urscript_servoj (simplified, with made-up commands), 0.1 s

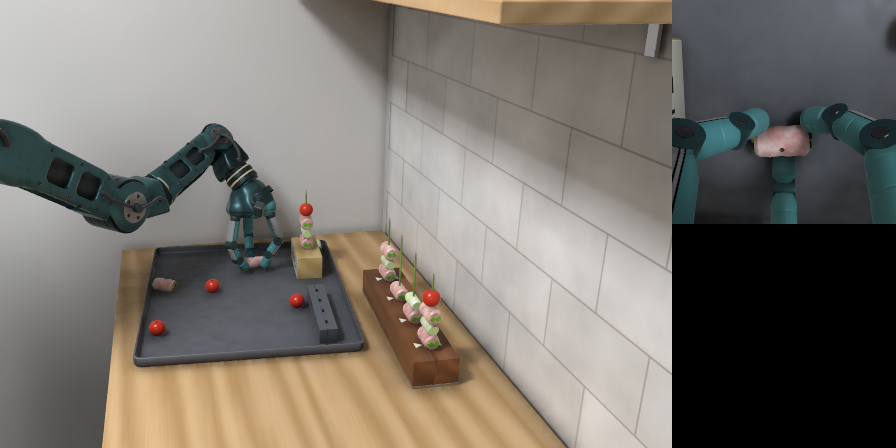R joints -47 47 60 -45 -97 -119, 509 324 24, 1 -16 -99, -89 45 -8, 30, tips 0 -22 152, 20 11 152, -22 12 153. Torso joints 633. Base. Camera 355 -980 587, 22 91 -35, 97 -24 1
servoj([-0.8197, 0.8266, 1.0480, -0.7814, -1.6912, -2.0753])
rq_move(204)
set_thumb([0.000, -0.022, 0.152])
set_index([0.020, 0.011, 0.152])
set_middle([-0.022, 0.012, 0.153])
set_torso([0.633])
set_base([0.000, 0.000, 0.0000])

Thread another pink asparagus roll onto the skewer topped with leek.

servoj([-0.8191, 0.8209, 1.0733, -0.7849, -1.6973, -2.0772])
rq_move(230)
set_index([0.017, 0.011, 0.151])
set_middle([-0.016, 0.010, 0.150])
